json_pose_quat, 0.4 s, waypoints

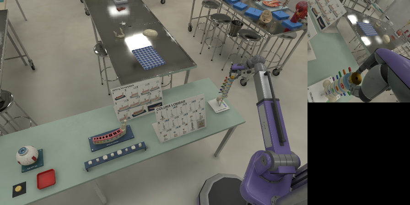R 511 -504 372, 0 0 -100, 100 -4 0, 9, tips 15 25 122, 15 64 122, 7 33 70, -8 29 64, -17 31 57. Base. Camera 402 798 1390, 34 -55 -76, -83 -56 3
{"arm": {"position": [0.511, -0.504, 0.372], "rotation": [0.002, 0.722, 0.691, 0.000], "gripper": 0.009, "thumb": [0.015, 0.025, 0.122], "index": [0.015, 0.064, 0.122], "middle": [0.007, 0.033, 0.070], "ring": [-0.008, 0.029, 0.064], "little": [-0.017, 0.031, 0.057]}, "base": [0.000, 0.000, 0.000]}

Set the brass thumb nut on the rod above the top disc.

{"arm": {"position": [0.511, -0.504, 0.366], "gripper": 0.000, "thumb": [0.016, 0.035, 0.119], "index": [0.016, 0.053, 0.120], "ring": [-0.008, 0.029, 0.063]}}
